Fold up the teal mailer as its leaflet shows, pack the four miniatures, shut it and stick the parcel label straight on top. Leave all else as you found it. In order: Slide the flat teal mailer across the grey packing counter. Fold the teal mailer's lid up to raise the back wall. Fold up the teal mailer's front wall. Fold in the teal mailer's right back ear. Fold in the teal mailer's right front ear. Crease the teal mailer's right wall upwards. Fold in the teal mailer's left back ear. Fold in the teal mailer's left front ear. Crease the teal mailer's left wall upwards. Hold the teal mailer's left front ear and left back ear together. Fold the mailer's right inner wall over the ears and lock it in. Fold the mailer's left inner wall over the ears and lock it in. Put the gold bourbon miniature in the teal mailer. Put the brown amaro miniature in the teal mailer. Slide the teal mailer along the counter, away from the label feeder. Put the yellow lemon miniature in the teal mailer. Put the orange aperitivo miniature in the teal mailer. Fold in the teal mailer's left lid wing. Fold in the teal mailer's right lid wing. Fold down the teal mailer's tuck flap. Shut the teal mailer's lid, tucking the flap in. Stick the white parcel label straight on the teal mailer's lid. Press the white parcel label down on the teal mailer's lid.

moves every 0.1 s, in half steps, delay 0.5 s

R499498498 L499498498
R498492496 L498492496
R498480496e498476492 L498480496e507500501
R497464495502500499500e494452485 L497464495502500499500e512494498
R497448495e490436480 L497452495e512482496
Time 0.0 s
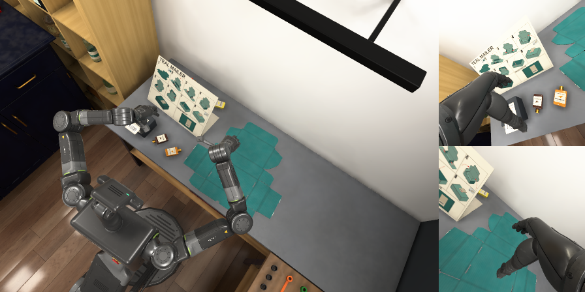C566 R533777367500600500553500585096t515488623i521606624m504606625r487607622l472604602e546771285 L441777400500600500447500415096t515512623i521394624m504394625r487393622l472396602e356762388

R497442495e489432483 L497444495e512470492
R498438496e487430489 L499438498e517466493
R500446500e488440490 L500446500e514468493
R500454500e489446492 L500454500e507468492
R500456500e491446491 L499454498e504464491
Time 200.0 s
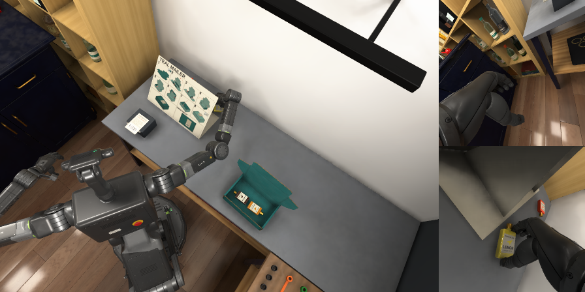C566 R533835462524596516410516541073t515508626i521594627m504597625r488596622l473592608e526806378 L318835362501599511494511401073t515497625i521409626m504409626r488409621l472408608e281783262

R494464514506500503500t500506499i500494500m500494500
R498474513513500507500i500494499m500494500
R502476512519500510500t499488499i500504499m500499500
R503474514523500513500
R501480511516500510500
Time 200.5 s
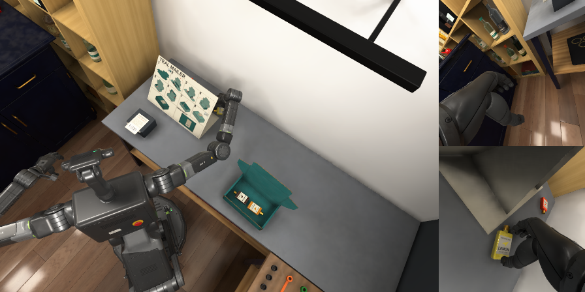C566 R536831459529595512412522541065t516512626i521590626m504595625r488593622l473591609e527803376 L318835362501599511494511401073t515497625i521409626m504409626r488409621l472408608e281783262

Rt500495500
hold
hold
R499492503505500502500
R499486507512500505500
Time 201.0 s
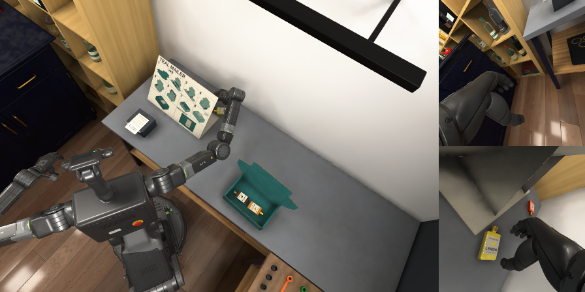C566 R536824464521595524410509543069t515506624i521590626m504590625r488591622l472593608e527802377 L318835362501599511494511401073t515497625i521409626m504409626r488409621l472408608e281783262

R499484507514500506500
R501486506512500505500
hold
R498494501
hold
R499496498
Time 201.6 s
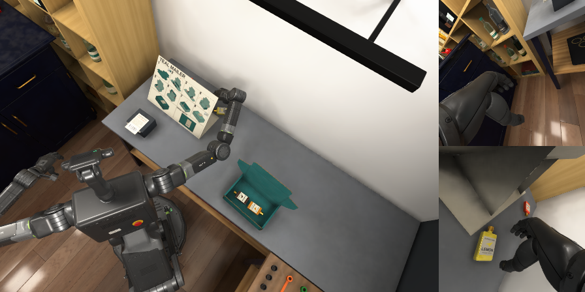C566 R535823465519594529410505544073t515503625i521591625m504591625r488591622l472593608e527803376 L318835362501599511494511401073t515497625i521409626m504409626r488409621l472408608e281783261

hold
hold
R502496495497506504500t500495500i500505500m500505500r500505500l500504498
R506496490494512510500
R510494484489518514500l500503499
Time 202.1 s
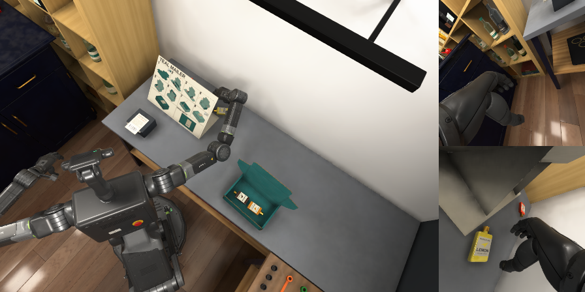C566 R535821466517593534410500544073t515503625i521591625m504591625r488591622l472593608e528804376 L318835362501599511494511401073t515497625i521409626m504409626r488409621l472408608e281783261

R512494480489524517500l500500501
R516492478488526520500l500499501
R518494477486528521500l500501500
R518494477484528522500
R515494477484528522500l500501500
R515492477486526521500
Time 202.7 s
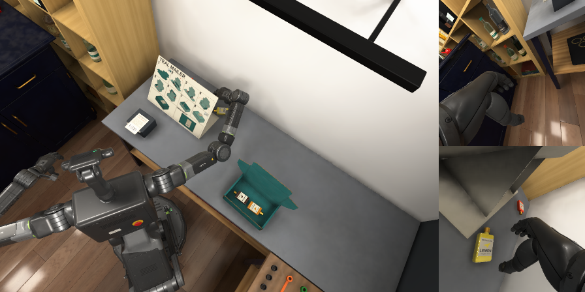C566 R537821464513595528414497552082t515498624i521595626m504595625r488596622l472597606e528803375 L318835362501599511494511401073t515497625i521409626m504409626r488409621l472408608e281783262

R516494478486526521500
R510500484486526521500
R500504491486528521500
R488512499485528519500
R480514506485526519500
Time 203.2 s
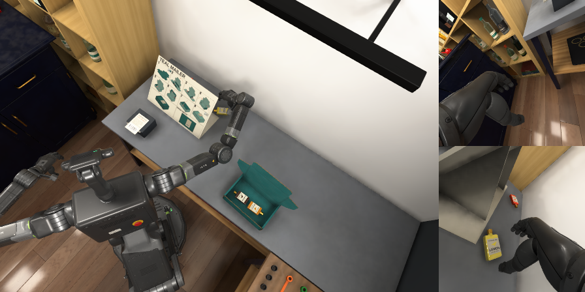C566 R541820458500599514431490571083t515498624i521595626m504595625r488596622l472597606e530802373 L318835362501599511494511401073t515497625i521409626m504409626r488409621l472408608e281783261

R477518507486526521500
R480518508486526521500
R483526507487524518500
R487532505489520514500
R489540501
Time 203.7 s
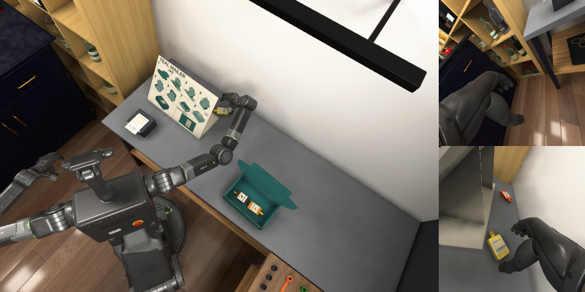C566 R540822456483598502453490588083t515498624i521595626m504595625r488596622l472597606e530805371 L318835362501599511494511401073t515497625i521409626m504409626r488409621l472408608e281783261

R494540501499504503500
R497536499
R499528498500500500500
R499514498
hold
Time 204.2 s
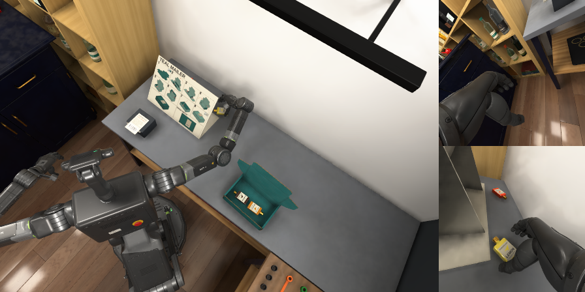C566 R536829457469595497470494595083t515498624i521595626m504596625r488596622l472597606e529809371 L318835362501599511494511401073t515497625i521409626m504409626r488409621l472408608e281783261

hold
Rt500502500i500498500m500497500r500497500
Rt500508500i500492500m500492500r500492500l500496502
Rt500511500i500489500m500488500r500488500l500492503
Rt500511500i500489500m500488500r500488500l500492503
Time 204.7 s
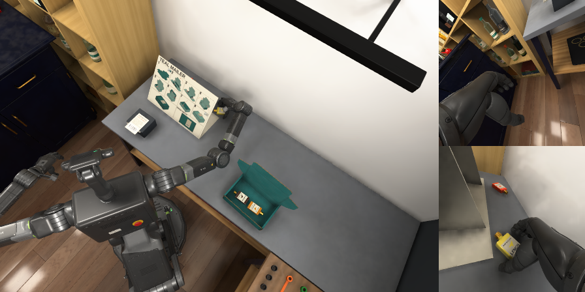C566 R536836457469595497471493596083t515498624i521595626m504596625r488596622l472597606e528813370 L318835362501599511494511401073t515497625i521409626m504409626r488409621l472408608e281783262

Rt500509500i500496500m500495500r500495500l500490502
Rt500503500i500496500m500496500r500496500
Rt500503500i500497500
Rl500498500
Rt501509499i500495499m500497499r500498500l500498500
Rt501516498i500491499m500495499r499500500l500499500
Rt501511499i500493500r500493500l500493500
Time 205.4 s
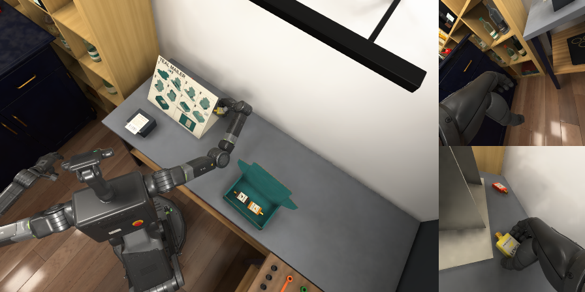C566 R536836457469595497471493595058t515510625i521583626m504582625r488583622l472588609e528814370 L318835362501599511494511401073t515497625i521409626m504409626r488409621l472408608e281783261

Rt501512498i500491499m500495499
Ri500490499m500497500
R499486498t501514497i500487498m500494499r500496500l500496500
R499474498m500495500r500496500l500496500
R501460497i499487498
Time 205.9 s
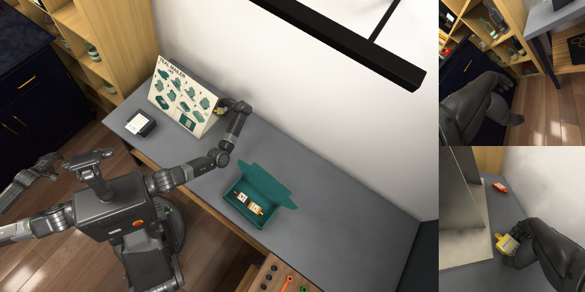C566 R536836457469595497471493595045t515518624i521579625m504578625r487580622l473582610e528814370 L318835362501599511494511401073t515497625i521409626m504409626r488409621l472408608e281783262

R502454495t502515498
R504440491
R503432489
R503436489
R502448490
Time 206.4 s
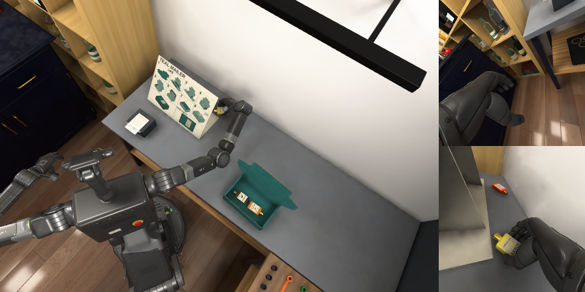C566 R536833457469595497471494596043t514519624i521578625m504575625r488572622l473573610e528812371 L318835362501599511494511401073t515497625i521409626m504409626r488409621l472408608e281783262

R502468495
hold
R499498498
Rt503516497
hold
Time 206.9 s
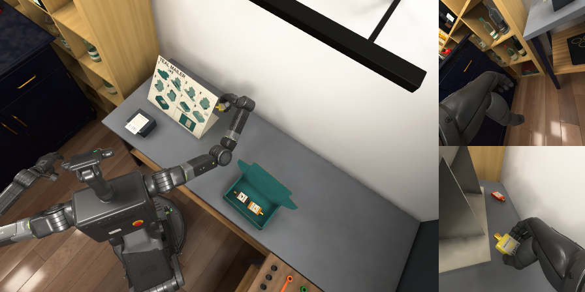C566 R537820455469595497471493595043t514518624i521578625m504574625r488571622l473572610e530805371 L318835362501599511494511401073t515497625i521409626m504409626r488409621l472408608e281783261

R499492498 L499496498
R499484498e501488497 L499486498e501492497
R499470498e501474497 L499474498e501484497
R498458496503500501500e499464498 L498462496e502478495
R500450496e495456498 L498454496503500501500e502476495
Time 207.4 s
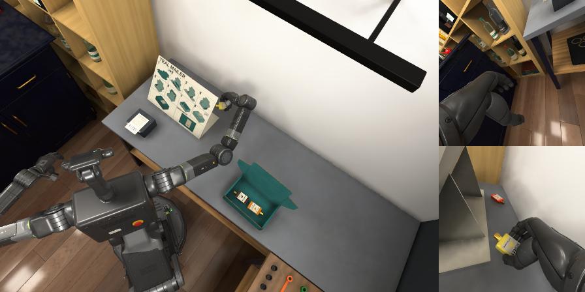C566 R537818455469595497471493595043t515518624i521578625m504574625r488571622l473572610e530804371 L318835362501599511494511401073t515497625i521409626m504409626r488409621l472408608e281783262

R498444496e496446500 L497444499503500501500e503472496
R499442498e496442500 L499444498e504472498
R497448499e496446500 L497448499e502472499
R497452499e496450500 L499458498e504474498
R497454499e496450500 L497458499e504472498
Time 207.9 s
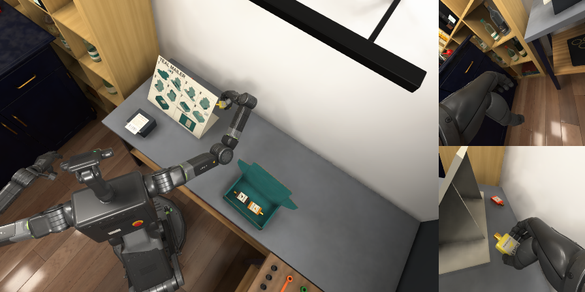C566 R537813455468595497471493595043t515518624i521578625m504574625r488571622l473572610e531800371 L318830362501599511494511401073t515497625i521409626m504409626r488409621l472408608e281781261

R497448499e496446500 L498450501e503470501
R498448501e496446500 L497450499e504468500
R498452501e496450500 L499454498e504470500
R498458501e496454500 L497460499e504470500
R497456499e496454500 L498458501e503468501
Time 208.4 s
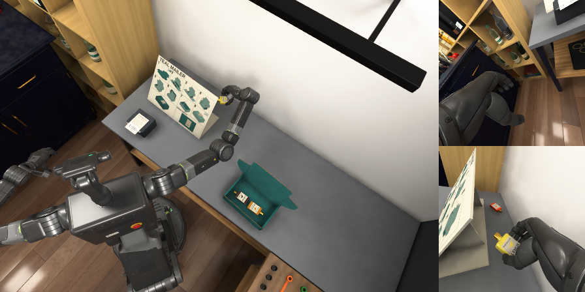C566 R537799455468595498471492595043t515518624i521578625m504574625r488571622l473572610e529784371 L318816361501599512494512401073t515497625i521409626m504409626r488409621l472408608e282772260

R497454499e496452500 L497458499e503468501
R497454499e496452500 L497456499e504468500
R498454501e494450501 L497456499e503466501
R498454501e495450503 L497456499e503464501
R497456499499500498500e496452502 L497460499499500498500e503464501
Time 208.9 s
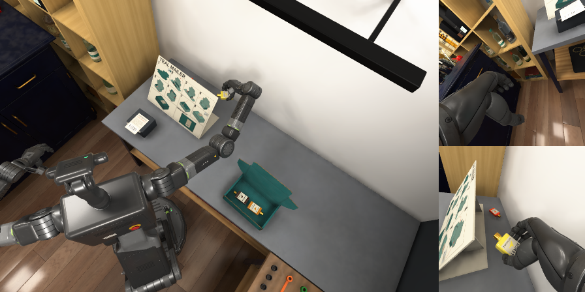C566 R537788455468595498471492595043t515518624i521578625m504574625r488571622l473572610e528771371 L318805362501599512494512401073t515497625i521409626m504409626r488409621l472408608e283764260

R497456499e496452500 L498458501e503464501
R497452499e496450502 L498456501e504462503
R498448501e495448503 L497452499e503460501
R498452501e496452502 L497456499e503462501
R497462499e496458502 L499464498e503466501
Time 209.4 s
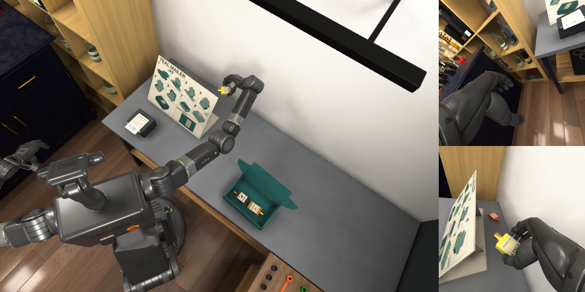C566 R537778455468595498471492595043t515518624i521578625m504574625r488571622l473572610e527762371 L318795362501599512494512401073t515497625i521409626m504409626r488409621l472408608e284758260

R497474499e497468499 L497474499e503470501
R497484499m500495498e497482499 L497486499e503482501
Le501494502
hold
hold
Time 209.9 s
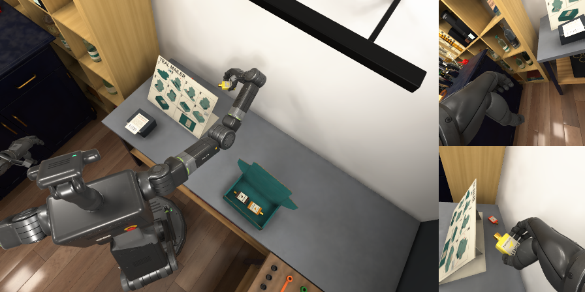C566 R537767455469595498471493595043t515518624i521578625m504574625r488571622l473572610e526750372 L318784362501599511494511401073t515497625i521409626m504409626r488409621l472408608e285748260

hold
hold
R488478495 L505484506499502507500
R475462491 L514468513499506516500
R446466478500496500500 L524450521500508522500
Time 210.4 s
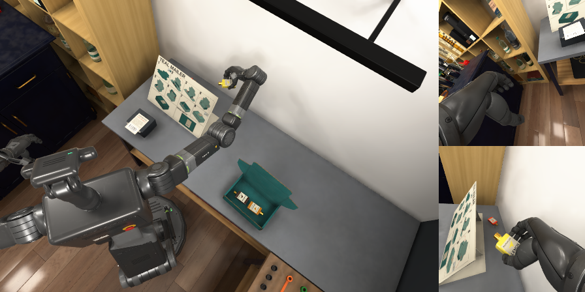C566 R537764455469595497471493595043t515518624i521578625m504574624r488571622l473572610e526746372 L318781362501599511494511401073t515497625i521409626m504409626r488409621l472408608e285745260

R418484468498494501500 L529444526500510527500
R398496460498492501500 L531438529500510531500
R395498458498494501500 L531438529500510531500
R392498457500492500500 L531438529502510530500
R389498456500492500500 L530440527501510529500
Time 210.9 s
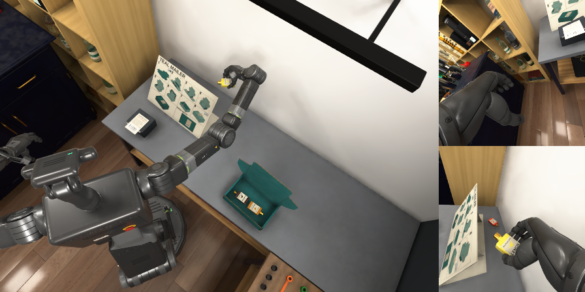C566 R534760454469595498471493595043t515518624i521578625m504574624r488571622l473572610e526748370 L319777364495599511491510401073t515497625i521409626m504409626r488409621l472408608e285749267

R392496457498492501500t501516497m501496499 L525448523499508525500
R389498456499492503500 L520458517499508521500
R395498458499492503500e486530491 L511476508500504513500
R392498457500492500500e496518488
R392496457500494500500
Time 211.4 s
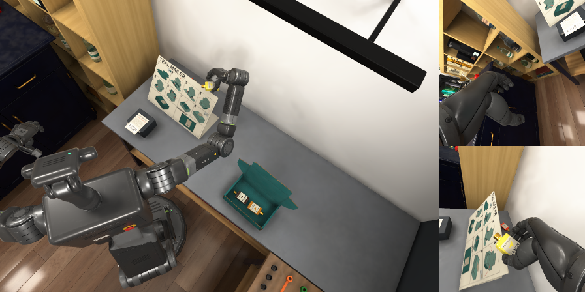C566 R513759445469595496466493594043t515518624i521578625m504574624r488571622l473572610e525761365 L326764370473595513481508402073t515497625i521409626m504409626r488409621l472408608e286752287

R391498455498492501500 L498498496
R392498457499492503500
R393498459501492502500
R395498458501494502500
R395498458500494500500
